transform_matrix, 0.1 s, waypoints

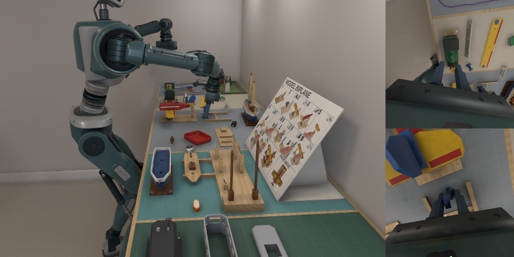R 469 -17 21, -21 10 -97, 43 91 0, 26. L 385 349 231, -1 0 -100, 80 -59 0, 26. Base. Camera -113 -1417 500, 32 88 -34, 94 -35 -2
right matrix: -0.881 0.425 -0.207 0.469 0.414 0.905 0.095 -0.017 0.228 -0.002 -0.974 0.021; gripper: 0.026
left matrix: 0.594 0.805 -0.006 0.385 0.805 -0.594 0.000 0.349 -0.004 -0.005 -1.000 0.231; gripper: 0.026
base: 0.000 0.000 0.000

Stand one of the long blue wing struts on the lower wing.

right matrix: -0.882 0.423 -0.208 0.469 0.413 0.906 0.094 -0.017 0.228 -0.003 -0.974 0.018
left matrix: 0.601 0.799 -0.001 0.384 0.799 -0.601 -0.001 0.349 -0.002 -0.001 -1.000 0.231
base: 0.000 0.000 0.001
